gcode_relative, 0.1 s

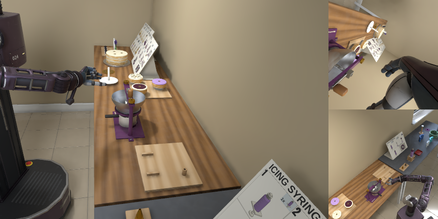R 536 -110 290, 84 49 -20, -50 86 2, 70, tips 13 -2 104, 20 81 106, 6 80 105, -8 34 55, -18 33 50. Base. Camera 825 -1058 707, -1 88 -48, 99 7 10

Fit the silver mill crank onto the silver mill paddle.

M2
